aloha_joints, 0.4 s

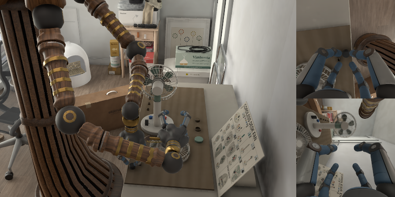R joints 70 49 -91 64 142 -90 -62, 624 -300 1067, 0 100 0, 71 0 71, 79, tips 0 -49 179, 49 0 179, 0 49 178, -50 0 179. L joints -22 54 -89 65 56 -77 130, 430 -335 846, 0 0 -100, -78 -63 0, 42, tips 0 31 179, 31 0 178, 0 -31 178, -30 0 178. Torso joints 534. Base. Camera 623 -1470 1886, -9 85 -52, 99 10 0
[-0.385, 0.938, -1.546, 1.143, 0.972, -1.335, 2.267, 0.22, 0.000, 0.031, 0.179, 0.031, 0.000, 0.178, 0.000, -0.031, 0.178, -0.030, 0.000, 0.178, 1.227, 0.858, -1.585, 1.118, 2.479, -1.571, -1.090, 0.41, 0.000, -0.049, 0.179, 0.049, 0.000, 0.179, 0.000, 0.049, 0.178, -0.050, 0.000, 0.179, 0.534, 0.000, 0.000, 0.000]

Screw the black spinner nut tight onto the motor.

[-0.431, 0.909, -1.533, 1.045, 0.961, -1.288, 2.230, 0.22, 0.000, 0.031, 0.179, 0.031, 0.000, 0.178, 0.000, -0.031, 0.178, -0.031, 0.000, 0.179, 1.227, 0.858, -1.585, 1.118, 2.479, -1.570, -1.090, 0.41, 0.000, -0.049, 0.178, 0.051, 0.000, 0.179, 0.000, 0.050, 0.179, -0.050, 0.000, 0.179, 0.534, 0.000, 0.000, 0.000]
